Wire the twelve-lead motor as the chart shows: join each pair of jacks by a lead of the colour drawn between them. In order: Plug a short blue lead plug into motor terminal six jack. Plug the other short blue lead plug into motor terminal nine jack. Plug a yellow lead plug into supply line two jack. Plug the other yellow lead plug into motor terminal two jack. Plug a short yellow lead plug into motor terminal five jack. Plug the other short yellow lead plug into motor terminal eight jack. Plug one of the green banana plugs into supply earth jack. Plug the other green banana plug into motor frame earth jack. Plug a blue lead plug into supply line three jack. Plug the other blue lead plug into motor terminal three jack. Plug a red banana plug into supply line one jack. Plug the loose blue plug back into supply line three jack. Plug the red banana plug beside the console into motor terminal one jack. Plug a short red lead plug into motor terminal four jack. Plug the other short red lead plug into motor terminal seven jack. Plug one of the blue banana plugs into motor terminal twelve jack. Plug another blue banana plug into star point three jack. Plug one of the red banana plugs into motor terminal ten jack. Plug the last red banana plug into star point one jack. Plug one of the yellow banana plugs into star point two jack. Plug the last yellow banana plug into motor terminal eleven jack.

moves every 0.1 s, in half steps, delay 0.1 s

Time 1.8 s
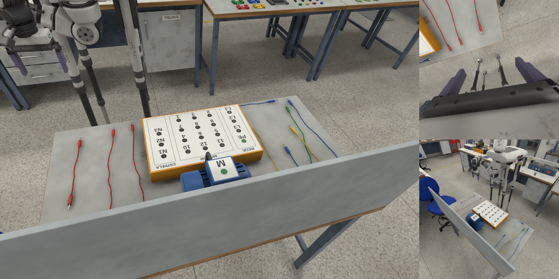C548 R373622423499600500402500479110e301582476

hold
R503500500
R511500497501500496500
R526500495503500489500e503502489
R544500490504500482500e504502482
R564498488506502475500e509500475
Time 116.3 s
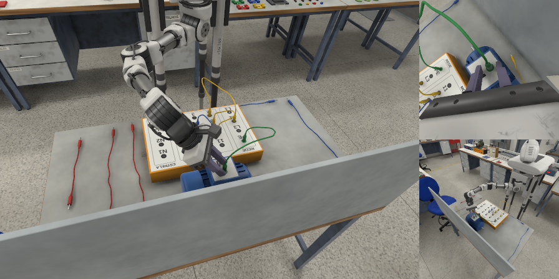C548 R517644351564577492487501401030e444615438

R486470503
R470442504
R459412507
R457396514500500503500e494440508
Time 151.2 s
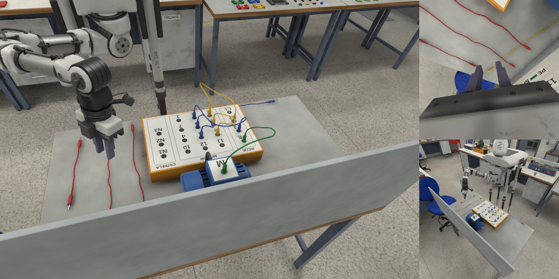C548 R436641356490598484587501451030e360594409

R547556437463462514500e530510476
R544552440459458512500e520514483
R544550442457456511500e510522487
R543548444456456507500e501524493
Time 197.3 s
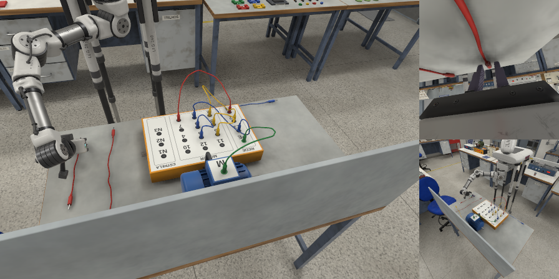C548 R383686406482564575403500476024e359610436

R500504503499500499476
hold
hold
hold
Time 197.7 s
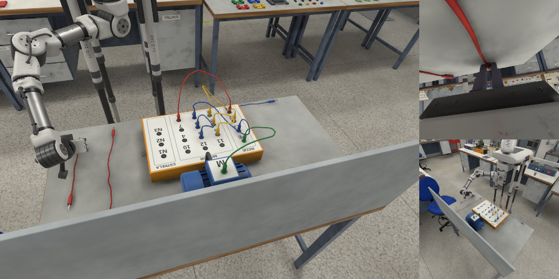C548 R382687406482565574403500476011e358610437

R503504500
hold
hold
R506476500
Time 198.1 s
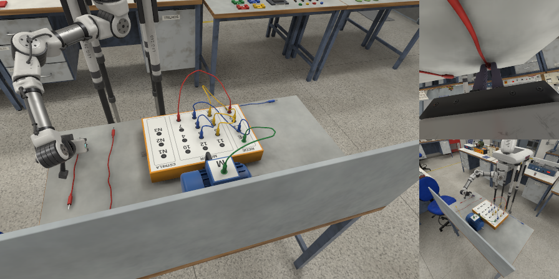C548 R382687406482564574403500476011e359610437

R516446499499498499500
R542420495492488497500e510438504
R574418495483474494500
R595426497475462491500
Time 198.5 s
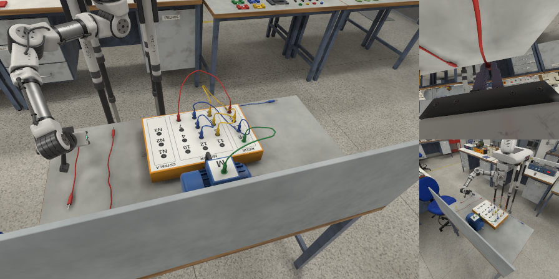C548 R388676405479568571404500471011e359604437

R598442499472458488500
R592454499470456484500e523442506
R588462501470454481500
R581466502470452479500
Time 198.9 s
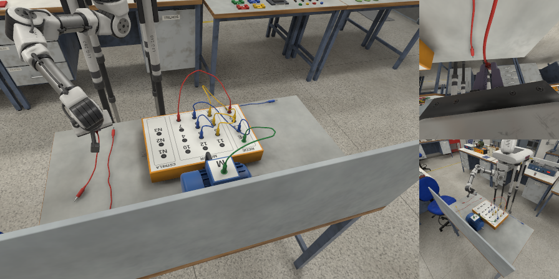C548 R407665405468582548417500444011e364591438

R575468505473450476500
R568470506476452473500e482496513
R565470506478452472500e476510510
R562474506479452470500e474510511
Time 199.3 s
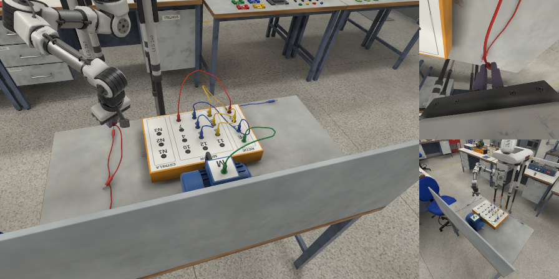C548 R422659406471593521441500420011e364585440

R562474506483450469500e477504511
R557478506485452467500
R555480505489452466500
R554482503490452465500
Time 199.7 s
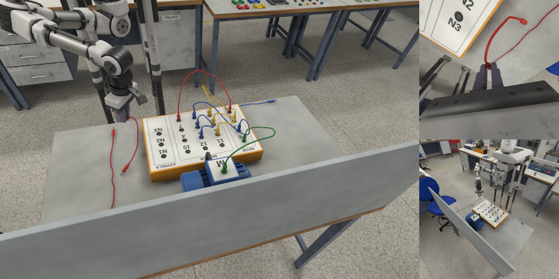C548 R434654408488599503471499404011e359587442

R555482502495450463500e475540503
R554484500498450463500e477546500
R552486499502452465500e487554493
R554490498503452466500e499564484
